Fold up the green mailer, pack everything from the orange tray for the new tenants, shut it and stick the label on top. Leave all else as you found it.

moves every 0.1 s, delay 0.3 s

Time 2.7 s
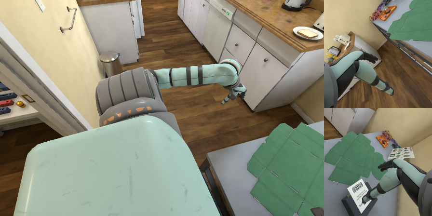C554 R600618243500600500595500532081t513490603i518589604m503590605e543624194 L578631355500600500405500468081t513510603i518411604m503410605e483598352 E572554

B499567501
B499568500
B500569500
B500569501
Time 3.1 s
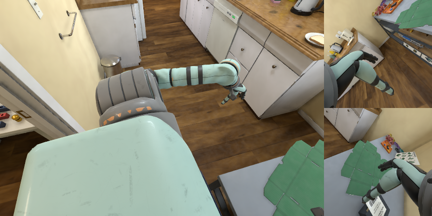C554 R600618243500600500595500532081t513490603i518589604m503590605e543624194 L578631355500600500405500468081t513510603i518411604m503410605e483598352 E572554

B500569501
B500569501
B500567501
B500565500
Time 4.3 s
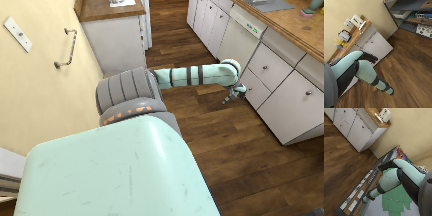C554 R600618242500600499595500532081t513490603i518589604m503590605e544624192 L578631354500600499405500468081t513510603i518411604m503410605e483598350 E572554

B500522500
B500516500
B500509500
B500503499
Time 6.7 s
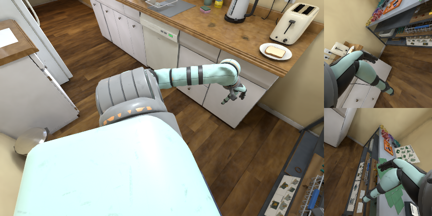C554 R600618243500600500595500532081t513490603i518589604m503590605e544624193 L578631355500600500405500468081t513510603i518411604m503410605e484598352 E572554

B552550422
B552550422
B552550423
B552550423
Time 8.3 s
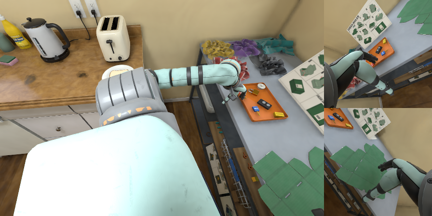C554 R600618242500600500595500532081t513490603i518589604m503590605e544624192 L578631354500600500405499468081t513510603i518411604m503410605e483598350 E572554

B521521468
B517518473
B513514479
B510510485
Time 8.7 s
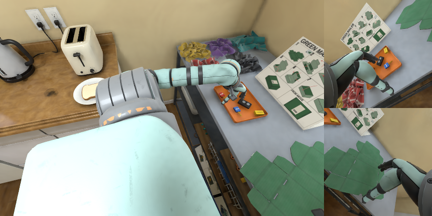C554 R600618242500600500595500532081t513490603i518589604m503590605e543624192 L578631354500600500405499468081t513510603i518411604m503410605e483598350 E572554

B506507490
hold
hold
hold
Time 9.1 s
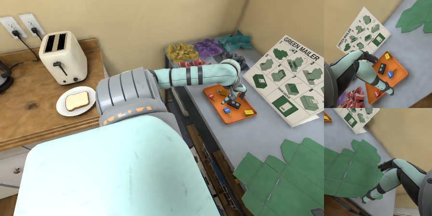C554 R600618242500600500595500532081t513490603i518589604m503590605e543624192 L578631354500600500405499468081t513510603i518411604m503410605e482598350 E572554

hold
hold
hold
hold
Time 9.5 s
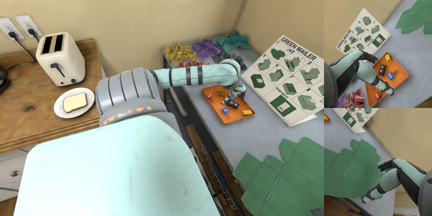C554 R600618243500600500595500532081t513490603i518589604m503590605e544624193 L578631355500600500405500468081t513510603i518411604m503410605e483598351 E572554

hold
hold
E495500
E477499
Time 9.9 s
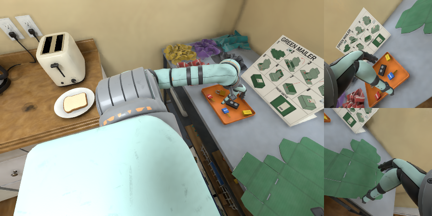C554 R600618243500600500595500532081t513490603i518589604m503590605e543624193 L578632355500600500405499468081t513510603i518411604m503410605e483598351 E572554

E449498
E418496
E389494
E366493
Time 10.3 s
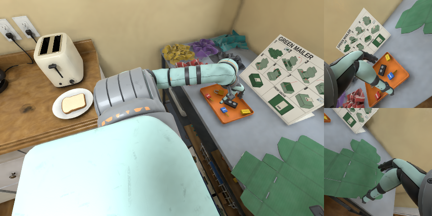C554 R600618246500600500594500535081t513490603i518589604m503590605e545624194 L574631357500600500406500465081t513510603i518411604m503410605e480598351 E570554

E352492
E348492
E354492
E369493
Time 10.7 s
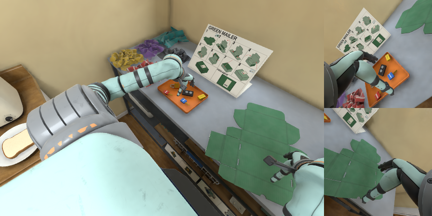C553 R585619287500600500571500571081t513490603i518589604m503590605e557624217 L515632377500600500429500429081t513510603i518411604m503410605e432598331 E545553

E392494
E422496
E455497
hold
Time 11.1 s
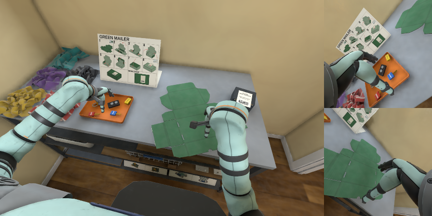C551 R535619327500600500513500599081t513490603i518589604m503590605e554625254 L425632357500600500487500401081t513510603i518411604m503410605e386599270 E508551

hold
hold
hold
hold
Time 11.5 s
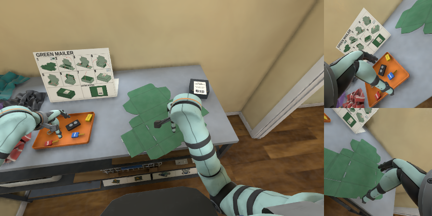C551 R508620333500600500487500599081t513490603i518589604m503590605e547625268 L394632332500600500513500401081t513510603i518411604m503410605e380599238 E492550

hold
Lt501500500
Lt517490502i501494498m500497500
Lt542465496i502486493m500488497
Lt550439481i504474483m500473491
Lt531424465i504475481m500467484
Lt497430462m500474484
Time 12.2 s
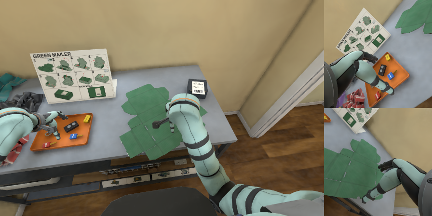C550 R507620333500600500486500599081t513490603i518589604m503590605e546625268 L393632331500600500514500401081t516509604i518410604m503410605e380599237 E492550

Lm500489491
Lm500494494
Lt490493497i500496496
Rt501500500i500501500 Lt495497499
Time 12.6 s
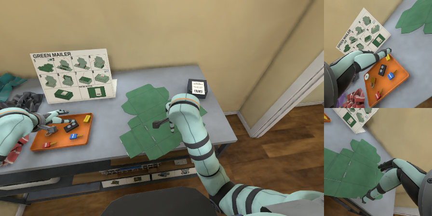C550 R507620333500600500486500599081t513490603i518589604m503590605e546625268 L393632331500600500514500401041t566435575i522386589m503377592e380599237 E492550

Rt517510502i501506498m500503500
Rt542535496i502514493m500511497 Li500498497
Rt550561481i504526483m500527491 Lt501500500i500498497
Rt531576465i504524482m500533484
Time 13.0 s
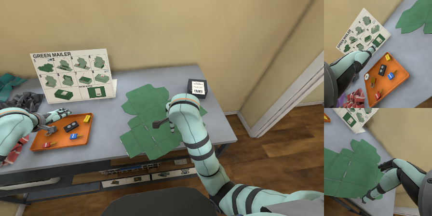C550 R507620333500600500486500599081t513490603i518589604m503590605e546625268 L393632331500600500514500401025t548414563i522382585m503371586e380599237 E492550

Rt499569462m500527484 Lt500500499i501497496
Ri501507493m500511491 Lt498499500
Ri500504496m500506494 Lt497499500
Rt490507497i500503496 Lt495498500
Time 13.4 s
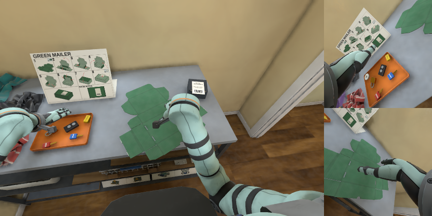C550 R507620333500600500486500599059t566541589i521612591m503614598e546625268 L393632331500600500514500401025t548413563i522381584m503371586e380599237 E492550

R502499501500498500500t493503499 L505498499500501500500t498499500
R508499509500492500500i500500499m500501499e518498514 L523495500499503500500t501500500
R515498516499486499500t498501500i500499500m500501498e533494525 L541491501499506500500t502501500
R518498519499484499500t500501499i500499500e540491528 L549490502499507501500
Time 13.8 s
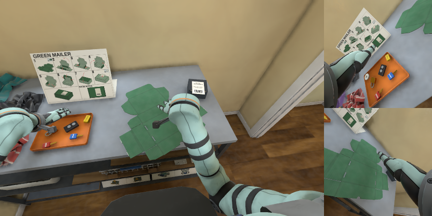C550 R507620333500600500486500599027t551585564i522620582m503629586e546625268 L393632331500600500514500401024t545412563i523381583m503371586e380599237 E492550

R518498520499483500500i500503497e541488526 L549490502499507500500t501501500i500498498
R518498519499483500500m500501498e534488521 L548490501498507500500t501500500i500498497
R517497518499483500500m500501498 L547490500498507500500i500498498
R516497518500483500500i500500499 L547490500499507499500i500498497
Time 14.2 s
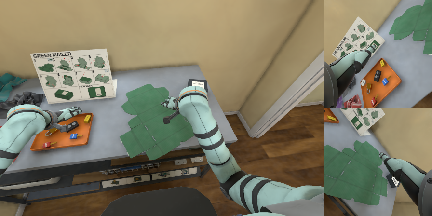C550 R512619339502600499468502595024t547587563i522617586m503629586e559622277 L408630332499600498507498400024t546412563i523381583m503371586e382601243 E492550

R516498519500483500500i500500499 L547490500499507499500i500498498
R517498519499483499500 L547490500499508500500
R517498519499484499500i500499500 L547491501498508500500i500501501
R517497519500484500500i501503496 L547491501498507500500i500501501
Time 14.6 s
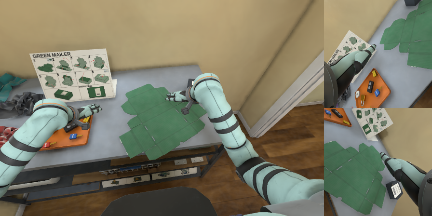C551 R519619348503600498445503583024t547587562i522620583m503627588e570617285 L429626332499600496496496400025t547413563i523379581m503371586e388603253 E492550

R517497519500484500500i501503496 L547490501499507500500e527503527
R516498518499484499500 L547490500499507500500e530502526
R515498518499483499500 L547490500499507499500
R516497518500483499500 L547490500499507499500
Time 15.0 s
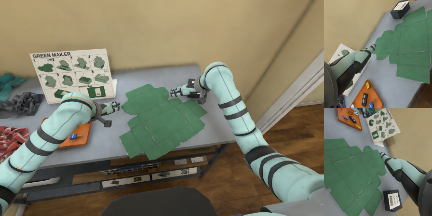C551 R526619357505600498425505566022t547587562i522616586m503627588e576611291 L450623333498600494485494401025t547413563i523379581m503371586e396604265 E492550

R516497518500484499500 L542491500499506500500
R516498518500484499500 L524494500499504500500
R515498518500483499500
R514497518500483499500e491479520
